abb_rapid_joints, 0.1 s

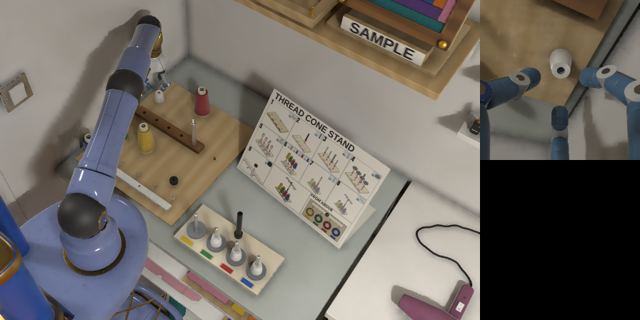R joints -21 67 19 43 -18 68 -47, 643 303 104, 6 3 -100, 15 99 4, 43, tips 0 -29 146, 26 15 147, -26 15 147. Torso joints 581. Base. Camera -275 -647 1439, 50 32 -80, 59 -81 4
MoveAbsJ [-20.8,66.9,18.5,42.9,-18.2,68.3,-47.2], vmax, fine, tool0;
g_MoveTo 42.9;
Set_thumb [0.0,-29.2,146.4];
Set_index [25.7,14.7,146.6];
Set_middle [-25.6,14.5,146.8];
Set_torso [581.2];
Set_base [0.0,0.0,0.0];

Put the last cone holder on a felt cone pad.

MoveAbsJ [-21.7,69.3,18.4,39.3,-18.5,68.8,-47.9], vmax, fine, tool0;
Set_thumb [0.0,-29.3,146.4];
Set_index [25.9,15.5,146.3];
Set_middle [-26.2,15.0,146.1];
